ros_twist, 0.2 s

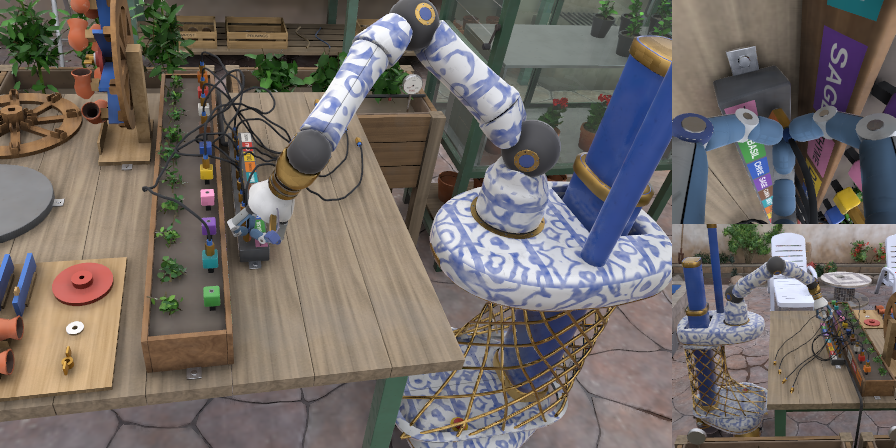R 617 -7 59, 39 -25 -88, 71 -52 47, 7, tips 0 -10 130, 11 7 133, -10 6 131. Base. Camera 697 869 805, -22 -75 -63, -97 21 9

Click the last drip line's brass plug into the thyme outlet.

twist: {linear: {x: -0.002, y: 0.002, z: -0.038}, angular: {x: 0.00, y: 0.00, z: 0.00}}
gripper: {position: 0.000}
thumb: {thumb_x: 0.000, thumb_y: 0.004, thumb_z: -0.005}
index: {index_x: -0.005, index_y: 0.000, index_z: -0.004}
middle: {middle_x: 0.000, middle_y: 0.000, middle_z: 0.000}
cmd_vel: {linear: {x: 0.000, y: 0.000}, angular: {z: 0.00}}
